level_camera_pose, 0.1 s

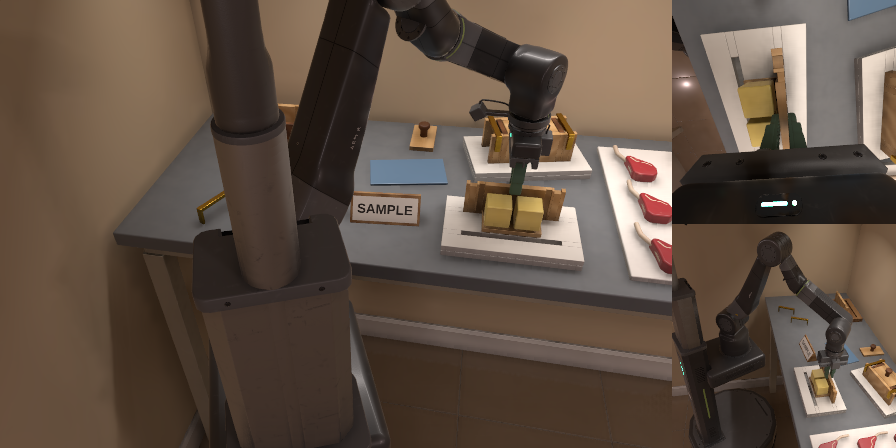R 313 610 856, 0 100 1, 22 -1 97, 11. Base. Camera 704, -3 63 78, 100 4 0
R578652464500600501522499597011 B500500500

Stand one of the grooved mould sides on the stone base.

R578652464500600501522499597026
